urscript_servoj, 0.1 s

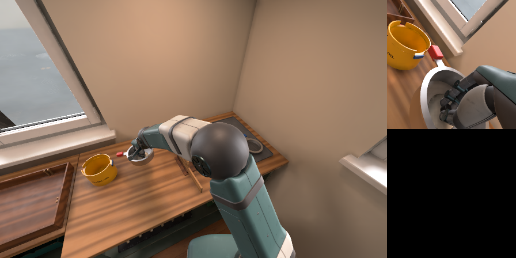R joints -49 28 99 15 0, 458 473 184, 1 2 -100, 67 75 2, 3, tips 14 37 124, 25 55 126, 6 56 125. Torso joints 630. Base. Head 4 42. Camera 24 179 769, 74 5 -67, 7 -100 0
servoj([-0.8467, 0.4965, 1.7192, 0.2605, 0.0056])
rq_move(246)
set_thumb([0.014, 0.037, 0.124])
set_index([0.025, 0.055, 0.126])
set_middle([0.006, 0.056, 0.125])
set_torso([0.630])
set_base([0.000, 0.000, 0.0000])
set_head([0.0714, 0.7314])

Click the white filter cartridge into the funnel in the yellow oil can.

servoj([-0.8469, 0.4954, 1.7195, 0.2609, 0.0059])
rq_move(255)
set_thumb([0.016, 0.052, 0.119])
set_index([0.023, 0.048, 0.123])
set_middle([0.006, 0.047, 0.121])
set_base([0.001, 0.000, 0.0091])
